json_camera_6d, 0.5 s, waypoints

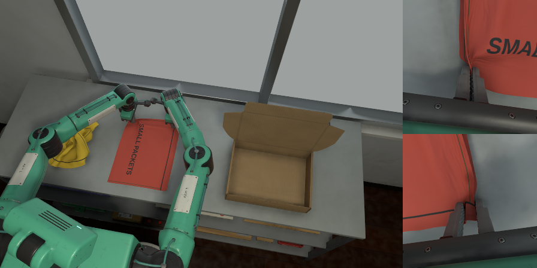R -130 -50 1645, -1 50 86, 18 -85 50, 19. L -328 -68 1654, 0 48 88, -19 86 -47, 2. Base. Camera 1457, 0 -45 -89
{"right": {"position": [-0.130, -0.050, 1.645], "rotation": [-0.984, -0.159, 0.082, 0.179, -0.850, 0.495], "gripper": 0.019}, "left": {"position": [-0.328, -0.068, 1.654], "rotation": [0.983, 0.162, -0.093, -0.186, 0.862, -0.471], "gripper": 0.002}, "base": [0.000, 0.000, 0.000]}

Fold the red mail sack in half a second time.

{"right": {"position": [-0.132, -0.037, 1.644], "rotation": [-0.985, -0.158, 0.073, 0.172, -0.821, 0.544], "gripper": 0.005}, "left": {"position": [-0.329, -0.065, 1.659], "rotation": [0.983, 0.162, -0.090, -0.186, 0.860, -0.475], "gripper": 0.001}, "base": [0.000, 0.000, 0.000]}
